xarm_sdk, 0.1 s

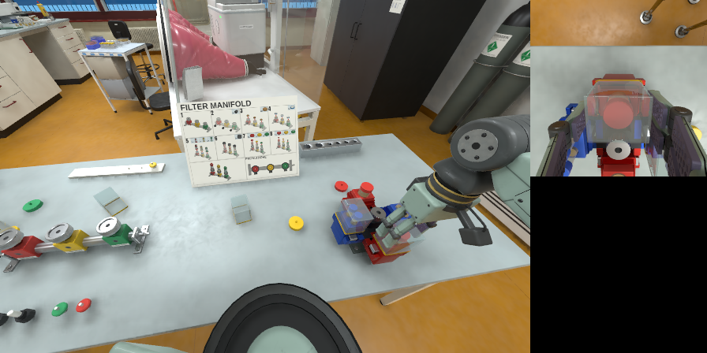R 494 -244 156, 0 0 -100, -34 94 0, 64. Base. Head 11 46. Camera 235 16 547, 68 14 -72, 20 -98 0
arm.set_servo_cartesian([494.4, -243.6, 155.9, -179.7, -0.1, -160.2])
arm.set_gripper_position(454)
base.move(0.0, 0.0, 0.0)
head.move(11.5, 45.9)

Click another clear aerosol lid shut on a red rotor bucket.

arm.set_servo_cartesian([494.2, -242.6, 150.9, -179.7, 0.0, -160.2])
arm.set_gripper_position(389)
base.move(0.1, -0.1, 0.0)
